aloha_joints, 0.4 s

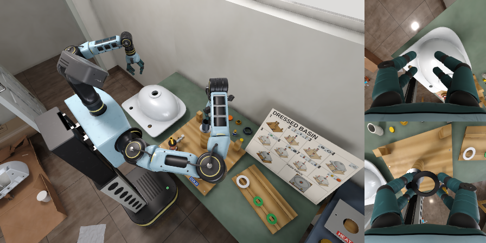R joints 106 64 -88 107 -79 104 -33, 441 -285 299, 1 -1 -100, -22 -97 1, 44, tips 19 -30 131, 19 31 131, -19 31 131, -19 -31 131. L joints 131 79 -123 112 -80 95 -5, 411 371 248, 0 0 -100, 81 -59 0, 33, tips 19 25 131, 19 -25 131, -19 -25 131, -19 25 131. Torso joints 673. Base. Camera 22 -597 1013, 35 47 -81, 74 -67 -7
[2.294, 1.387, -2.141, 1.956, -1.405, 1.659, -0.089, 0.30, 0.019, 0.025, 0.131, 0.019, -0.025, 0.131, -0.019, -0.025, 0.131, -0.019, 0.025, 0.131, 1.854, 1.124, -1.537, 1.875, -1.373, 1.807, -0.569, 0.40, 0.019, -0.030, 0.131, 0.019, 0.031, 0.131, -0.019, 0.031, 0.131, -0.019, -0.031, 0.131, 0.673, 0.000, 0.000, 0.000]

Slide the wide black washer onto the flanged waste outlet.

[2.295, 1.389, -2.141, 1.956, -1.405, 1.659, -0.090, 0.30, 0.019, 0.025, 0.131, 0.019, -0.025, 0.131, -0.019, -0.025, 0.131, -0.019, 0.025, 0.131, 1.818, 1.069, -1.537, 1.938, -1.368, 1.760, -0.462, 0.38, 0.019, -0.029, 0.131, 0.019, 0.030, 0.130, -0.019, 0.029, 0.130, -0.019, -0.029, 0.131, 0.673, 0.000, 0.000, 0.000]
